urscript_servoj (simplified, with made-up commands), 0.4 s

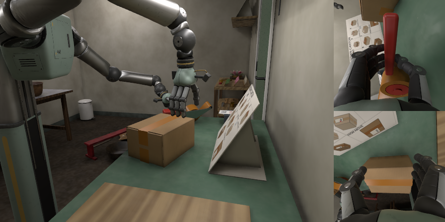R joints 111 30 -125 79 -63 23 -90, 643 -238 229, 6 8 -100, -65 -75 -10, 110, tips 0 -65 145, 23 62 146, 0 63 146, -23 63 147. L joints 35 37 -27 58 -66 20 12, 644 211 95, 35 -85 -40, -16 36 -92, 16, tips 0 19 145, 23 -17 147, 0 -15 146, -23 -14 145. Torso joints 784. Base. Camera 520 -1016 427, 5 96 -26, 100 -6 -3
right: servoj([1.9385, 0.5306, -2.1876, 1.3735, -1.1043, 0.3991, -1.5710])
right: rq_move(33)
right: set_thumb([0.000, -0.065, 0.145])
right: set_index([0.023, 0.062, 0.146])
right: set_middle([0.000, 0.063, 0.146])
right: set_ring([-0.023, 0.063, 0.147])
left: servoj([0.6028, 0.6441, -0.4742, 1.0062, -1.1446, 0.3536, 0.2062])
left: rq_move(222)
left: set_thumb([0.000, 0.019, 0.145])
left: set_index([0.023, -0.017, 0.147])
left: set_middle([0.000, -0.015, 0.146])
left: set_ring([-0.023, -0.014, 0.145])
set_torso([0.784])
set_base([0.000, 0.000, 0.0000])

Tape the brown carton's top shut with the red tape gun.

right: servoj([1.9376, 0.5305, -2.1877, 1.3727, -1.1037, 0.3994, -1.5716])
right: rq_move(32)
right: set_index([0.023, 0.063, 0.146])
right: set_middle([0.000, 0.064, 0.147])
left: servoj([0.8881, 0.6310, -0.7967, 0.8636, -1.3057, 0.2506, 0.0644])
left: rq_move(253)
left: set_thumb([0.000, -0.007, 0.133])
left: set_index([0.023, -0.002, 0.141])
left: set_middle([0.000, -0.002, 0.141])
left: set_ring([-0.023, -0.001, 0.140])
set_base([0.000, 0.000, -0.0001])
